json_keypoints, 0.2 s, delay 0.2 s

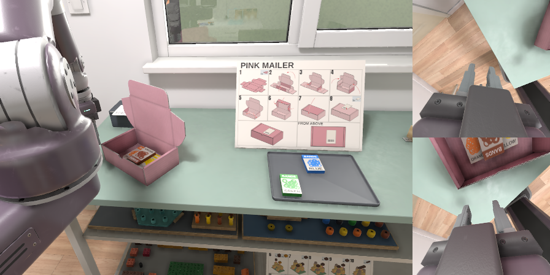R 390 65 125, -1 0 -100, -52 -85 1, 47. L 496 274 161, 1 0 -100, -52 -85 -1, 28. Base. Camera -133 -479 524, 80 28 -52, 31 -95 -4
{"right": {"points": [390.4, 65.5, 245.2, 407.2, 93.6, 125.1, 372.3, 36.7, 125.4]}, "left": {"points": [494.5, 273.1, 281.2, 483.2, 253.2, 161.0, 508.2, 293.9, 161.4]}, "base": [0.0, 0.0, 0.000]}

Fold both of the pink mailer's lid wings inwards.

{"right": {"points": [389.7, 69.1, 245.2, 406.6, 96.9, 125.0, 371.7, 39.9, 125.5]}, "left": {"points": [493.7, 276.6, 280.4, 482.4, 256.4, 160.3, 507.4, 297.1, 160.6]}, "base": [-5.2, 27.0, -0.172]}
